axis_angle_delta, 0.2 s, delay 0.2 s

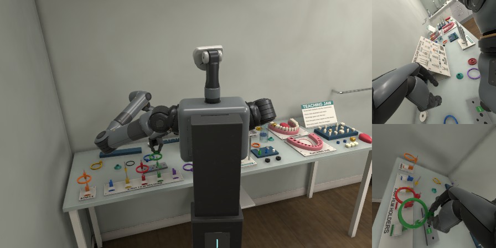R 322 297 1016, -3 3 -100, 30 95 2, 0, tips 18 34 123, 24 56 124, 6 45 63, -14 43 56. L 469 299 1107, 0 0 -100, -59 81 0, 13, tips 17 -26 123, 25 -67 125, 6 -44 75, -13 -41 67. Base. Camera -1023 80 1754, 92 3 -40, 1 -100 -4

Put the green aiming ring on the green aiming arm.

right position: -0.2 0.1 -0.5; rotation: -0.05 0.05 1.00 7.8; thumb: 0.7 2.5 -1.1; index: -0.2 -2.4 -1.3; middle: 0.0 0.0 0.0; ring: 0.0 0.0 0.0
left gripper: 1.3; thumb: 0.0 0.0 0.0; index: 0.0 0.0 0.0; middle: 0.0 0.0 0.0; ring: 0.0 0.0 -0.1
base: 0.0 0.0 0.0
